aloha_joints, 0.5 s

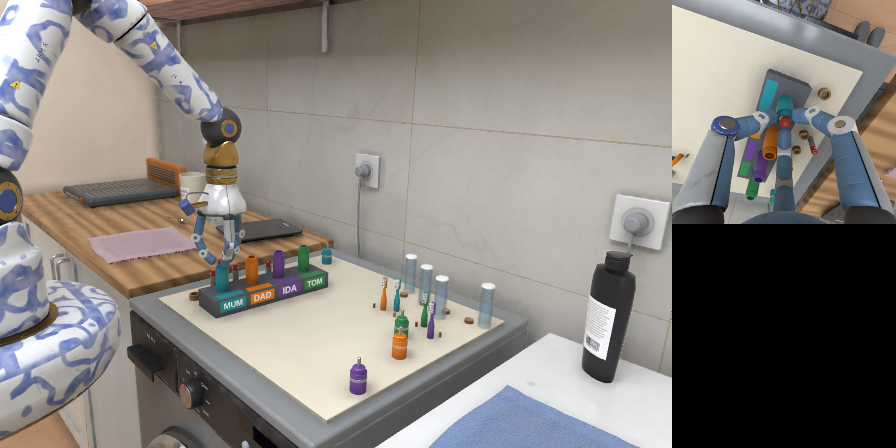R joints -39 28 -33 115 21 45 -83, 455 80 112, -3 -1 -100, 23 97 -2, 20, tips 0 -17 146, 17 10 146, -15 9 147. Torso joints 585. Base. Camera -28 -754 441, 66 70 -26, 73 -68 3
[-0.673, 0.493, -0.571, 2.005, 0.364, 0.778, -1.454, 0.14, 0.000, -0.017, 0.146, 0.017, 0.010, 0.146, -0.015, 0.009, 0.147, 0.585, 0.000, 0.000, 0.000]

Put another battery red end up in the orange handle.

[-0.683, 0.471, -0.582, 1.996, 0.344, 0.806, -1.438, 0.19, 0.000, -0.021, 0.146, 0.019, 0.011, 0.146, -0.019, 0.011, 0.147, 0.585, 0.000, 0.000, 0.000]
